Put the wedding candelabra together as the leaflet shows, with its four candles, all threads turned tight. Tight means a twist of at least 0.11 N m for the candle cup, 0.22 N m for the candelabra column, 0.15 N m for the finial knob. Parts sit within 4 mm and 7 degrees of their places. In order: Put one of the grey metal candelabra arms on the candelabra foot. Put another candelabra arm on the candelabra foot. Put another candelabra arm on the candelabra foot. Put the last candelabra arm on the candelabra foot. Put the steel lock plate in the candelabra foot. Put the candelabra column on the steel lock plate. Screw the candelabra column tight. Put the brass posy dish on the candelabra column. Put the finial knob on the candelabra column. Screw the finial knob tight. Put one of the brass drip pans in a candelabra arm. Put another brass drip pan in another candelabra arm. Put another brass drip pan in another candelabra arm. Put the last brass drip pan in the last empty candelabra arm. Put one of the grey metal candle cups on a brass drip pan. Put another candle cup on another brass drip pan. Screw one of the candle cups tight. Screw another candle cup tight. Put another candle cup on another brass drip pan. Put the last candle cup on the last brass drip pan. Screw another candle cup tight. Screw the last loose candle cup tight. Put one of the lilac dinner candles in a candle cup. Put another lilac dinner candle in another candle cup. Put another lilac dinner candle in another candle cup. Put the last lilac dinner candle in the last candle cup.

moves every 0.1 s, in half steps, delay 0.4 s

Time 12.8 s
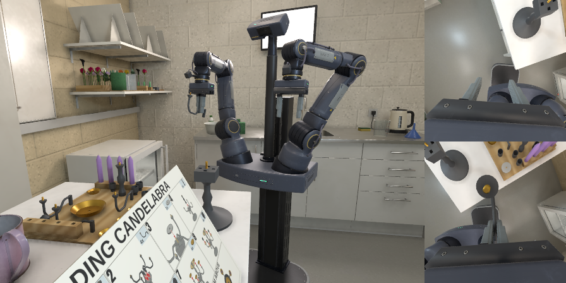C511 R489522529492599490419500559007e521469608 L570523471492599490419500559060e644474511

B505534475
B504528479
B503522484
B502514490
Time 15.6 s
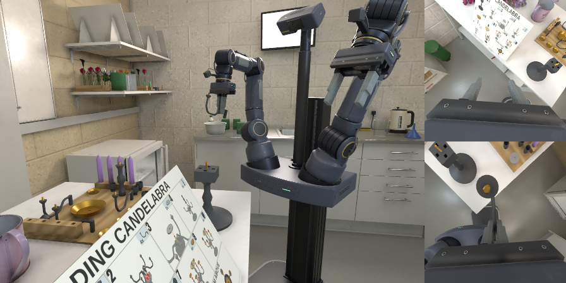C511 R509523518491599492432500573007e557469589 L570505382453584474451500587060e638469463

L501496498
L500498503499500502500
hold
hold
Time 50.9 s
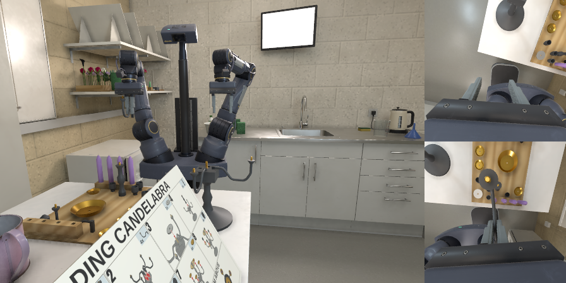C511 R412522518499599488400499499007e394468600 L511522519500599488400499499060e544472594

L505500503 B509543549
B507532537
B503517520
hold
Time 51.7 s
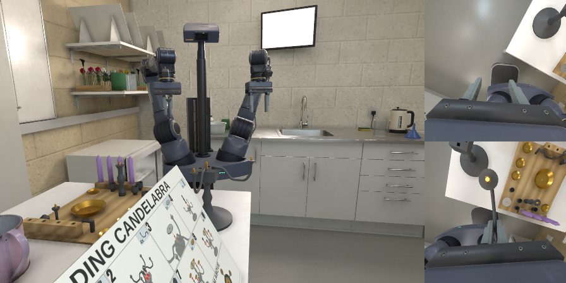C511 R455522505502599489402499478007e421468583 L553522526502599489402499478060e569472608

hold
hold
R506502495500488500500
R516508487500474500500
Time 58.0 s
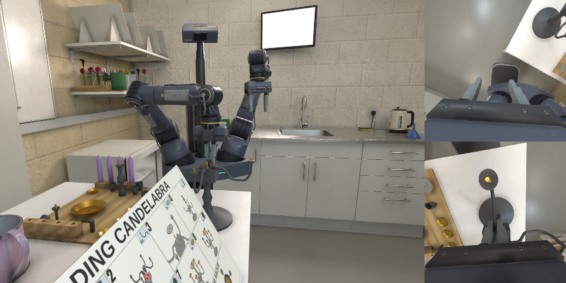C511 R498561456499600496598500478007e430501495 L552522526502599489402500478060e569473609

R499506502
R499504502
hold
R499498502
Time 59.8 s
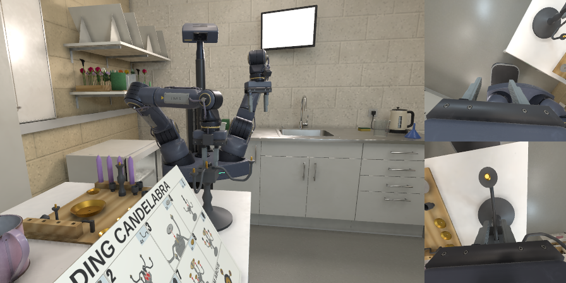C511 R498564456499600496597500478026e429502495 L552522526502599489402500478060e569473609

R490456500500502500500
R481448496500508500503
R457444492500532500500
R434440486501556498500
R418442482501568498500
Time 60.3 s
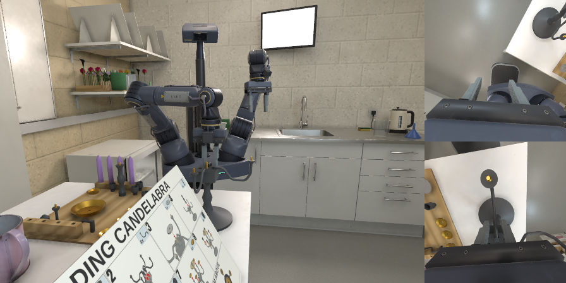C511 R498561456498600496597501478026e430501495 L552522526502599489402500478060e569473609

R409446480501572498500e461476531
R404458480498574499500e459482530
R400470479500574500500
R396486478500574500500
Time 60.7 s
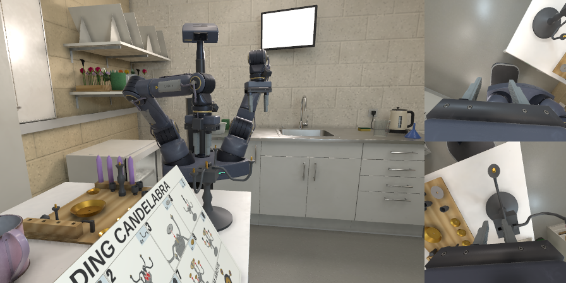C511 R489549454498600497590500456029e426496500 L552522526502599489402500478060e569473609

R398500478500572500500
R397514477498574499500
R401524477498572499500
R400530479500574500500
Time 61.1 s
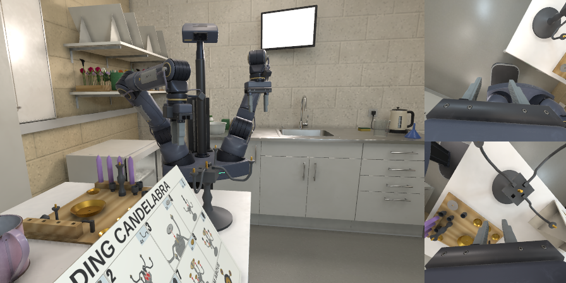C511 R468540449498600498553499415029e417491507 L552522526502599489402500478060e569473609

R398532478498574499500
R403532479498570499500e473514503
R403534479499572502500e475518497
R401534477499574502500
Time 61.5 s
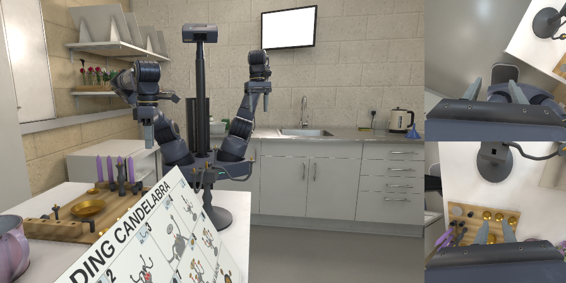C511 R447543443498600499501499400029e410489512 L552522526502599489402500478060e569473609

R403532479497572500500
R403534479497572500500
R401534477499574502500
R400534479499574502500
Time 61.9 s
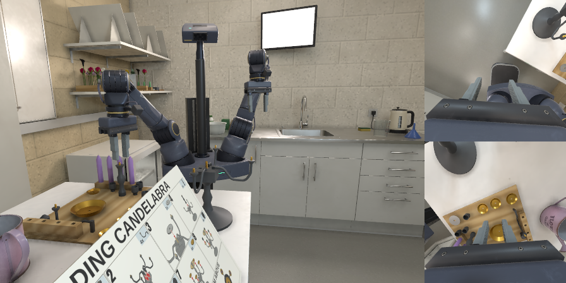C511 R425550438498600499448498415029e405492514 L551522526502599489402500478060e569473609

R403532479499574502500
R407530479497570500500
R418528482499562502500
R439520489499546502500
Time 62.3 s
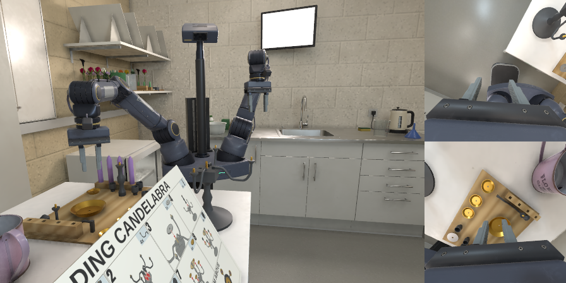C511 R404558432497600500411497455029e401497511 L551522526502599489402500478060e569473609

R463512494499528502500
R484504499499512502500
hold
hold
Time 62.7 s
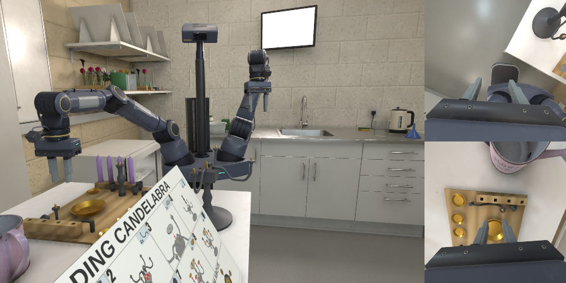C511 R383565428497600501400497506029e399506504 L551522526502599489402500478060e569473609

hold
hold
hold
R503496502
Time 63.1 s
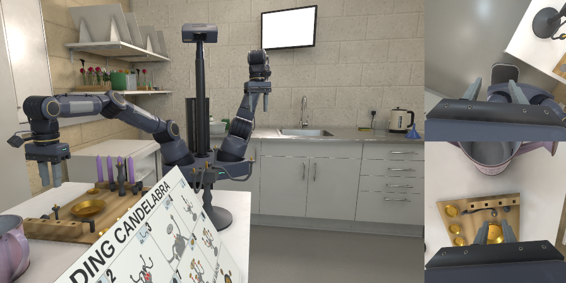C511 R378567426497600501402496519029e399510502 L551522526502599489402500478060e569473609

hold
hold
R502498504
hold
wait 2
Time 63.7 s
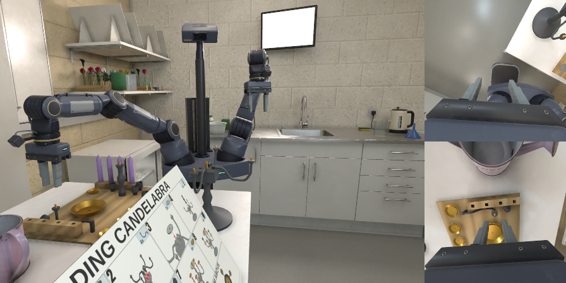C511 R379567426496600501402496518029e399510502 L551522526502599489402500478060e569473609

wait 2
R500506503
R499518504
R499536504e485510504
R499548504499498502500
R500556503
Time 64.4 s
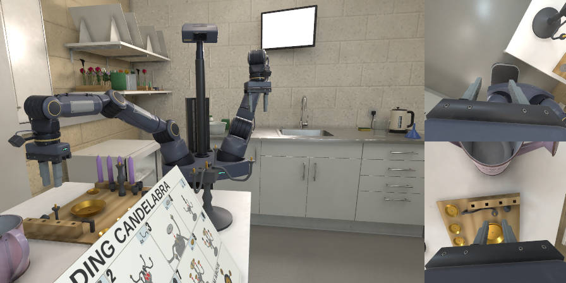C511 R379567426496600501402496518029e399510502 L551522526502599489402500478060e569473609

R500554503
R500540503
R500524503
R502508501
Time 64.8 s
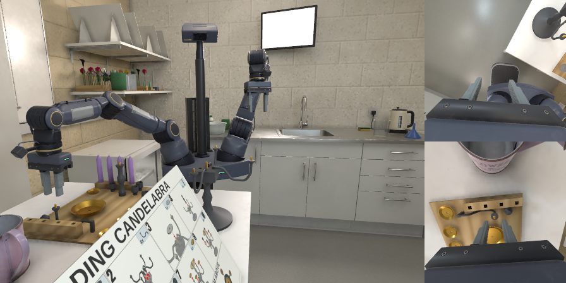C511 R378576427496600501402496517029e396511503 L551522526502599489402500478060e569472609

R502502501
hold
R500498503500500500471
hold
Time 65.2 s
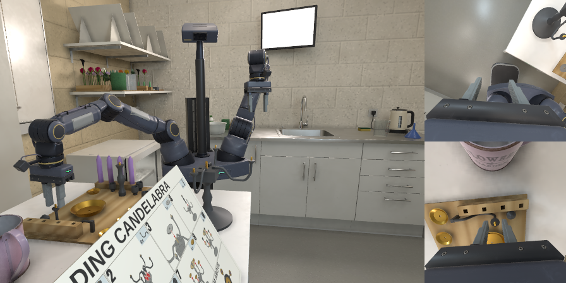C511 R378584427496600501402496517029e395513503 L551522526503599489402500478060e569472609

hold
hold
hold
hold
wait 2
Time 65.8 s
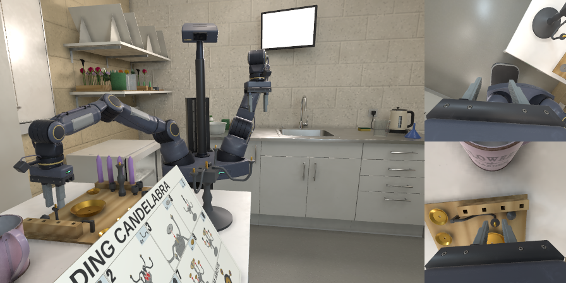C511 R378584427496600501402496517029e395513503 L551522526503599489402500478060e569472609

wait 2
R500486503
R500472503
R503456502
R506448502
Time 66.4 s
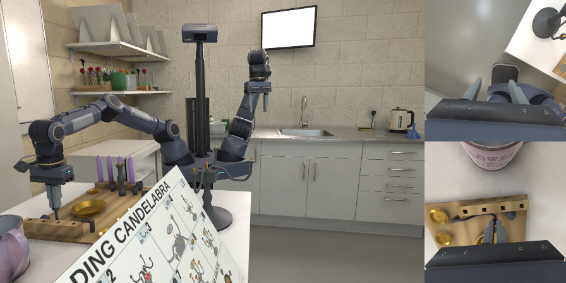C511 R378584427496600501402496517005e395513503 L551522526503599489402500478060e569472609

R519450501
R536460501
R564468499500502500500
R587474497
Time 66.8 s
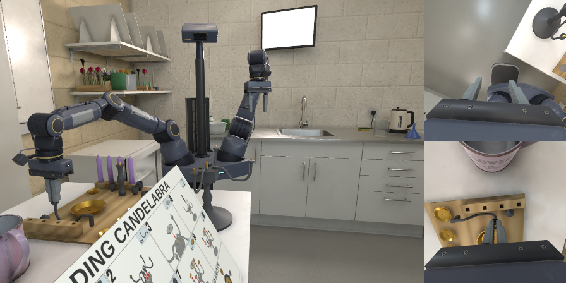C511 R379577427496600501402496517005e396512503 L551522526503599489402500478060e569472609

R600478497501502498500
R606478496500504497500e529482496
R604484497e529486493
R604488497500502500500e534488490
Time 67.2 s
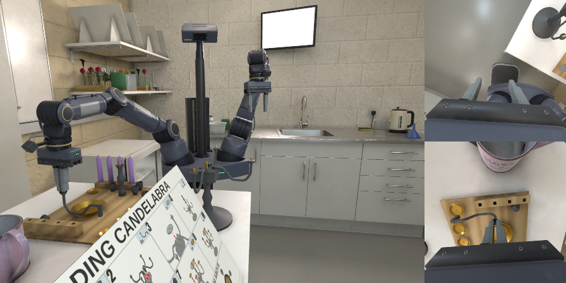C511 R389570426495600501402495518005e399507504 L551522526503599489402500478060e569472609

R603498496500502500500e537494485
R603510496e537502482
R599524498501504498500
R593536496
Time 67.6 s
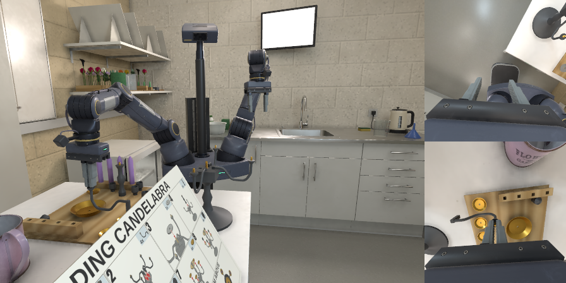C511 R411566425496600501402496520005e406502503 L551522526503599489402500478060e569473609

R580546497498502499500
R567548498498502499500
R544534499
R526524501
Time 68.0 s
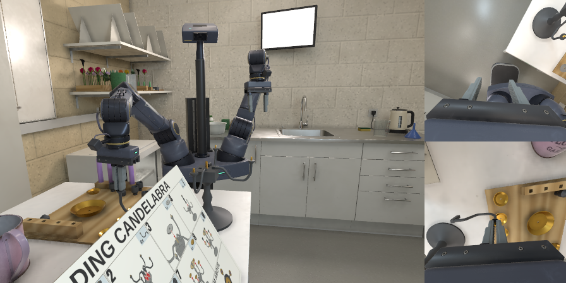C511 R433570424496600502403496523005e414502499 L552522526502599489402500478060e569473609

R510510502
hold
hold
hold
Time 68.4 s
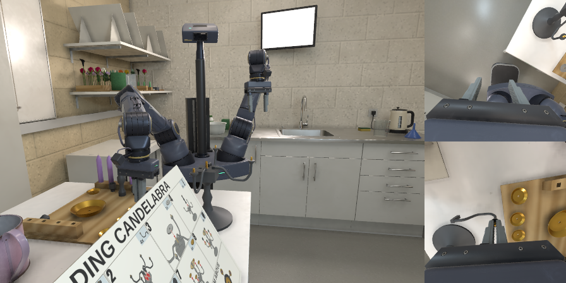C511 R445579423496600501403496524005e420505495 L552522526502599489402500478060e569473609

hold
hold
hold
R499498502
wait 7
R499500502
R500504503
R500506503
R500508503
R499508502
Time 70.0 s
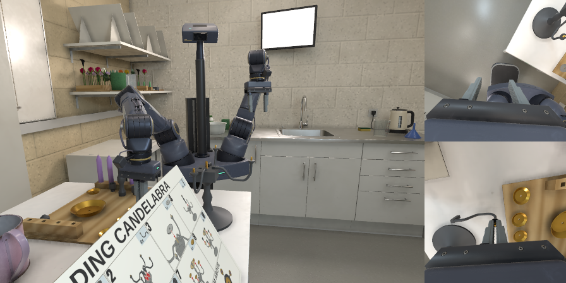C511 R446580423496600501403496524005e421506494 L552522526502599489402500478060e569473609

R499508502
R500508503498502499500
R500508503
R502508501
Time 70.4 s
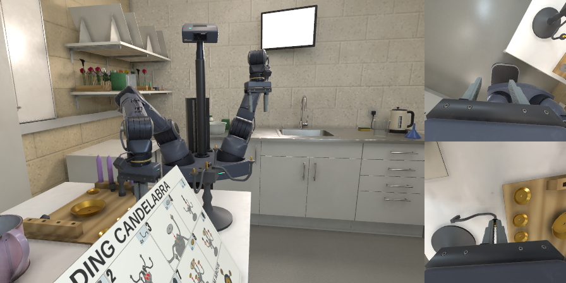C511 R446582423496600501403496524005e421506494 L552522526502599489402500478060e569473609

R502508501
R500508503
R500506503
R500498503
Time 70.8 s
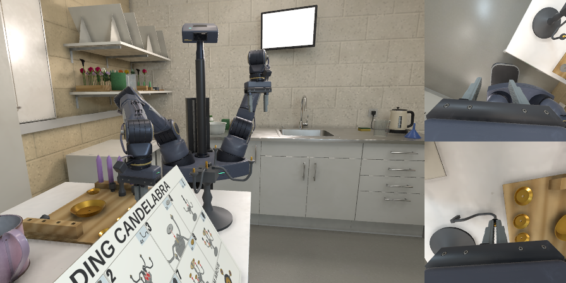C511 R446584423497600500403497525005e420507494 L552522526502599489402500478060e569473609

hold
hold
hold
hold
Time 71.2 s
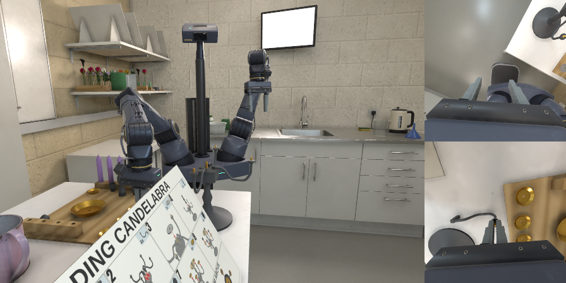C511 R446586423497600500403497525005e420507494 L552522526502599489402500478060e569473609

hold
R499498502500500500528
hold
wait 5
R500490503
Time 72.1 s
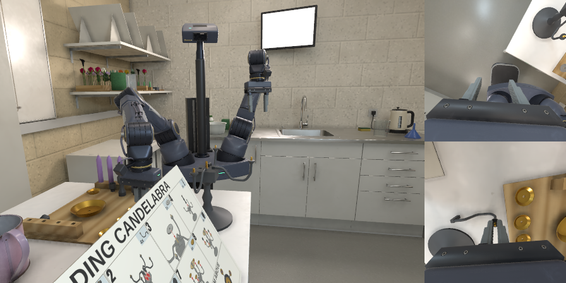C511 R446586423497600501403497525016e420507494 L552522526502599489402500478060e569473609

R502480501
R504470501
R510464500
R516468499503514500500
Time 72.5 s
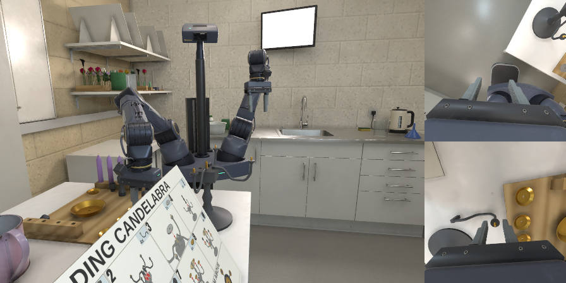C511 R446586423497600501403497525033e420507494 L552522526502599489402500478060e569473609

R521476498507538497494
R526486498509556494500
R528488498510564492500
R530488499510566492500
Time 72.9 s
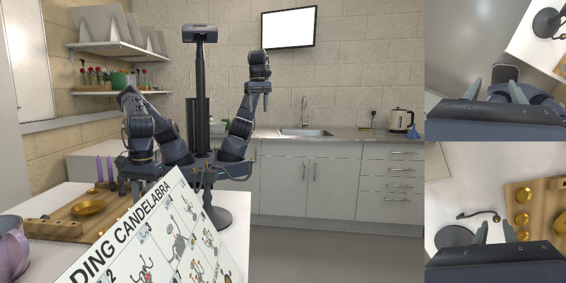C511 R448579423497600501403497526033e421506494 L551522526502599489402500478060e569473609

R530488499510568490500
R531488497506568487500
R531490495504568488500
R532488493504570488500e493498503
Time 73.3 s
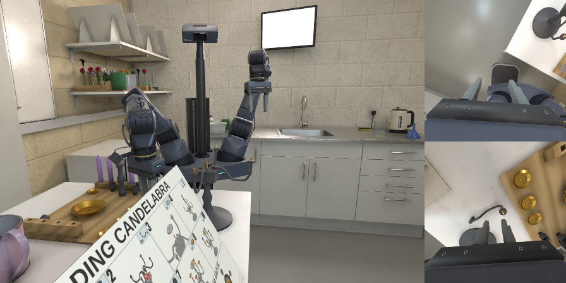C511 R453576422503600508422497563027e427508492 L552522526502599489402500478060e569473609

R532488493502568487500
R530490492500566486500
R527490492499562487500
R522492493499550492500
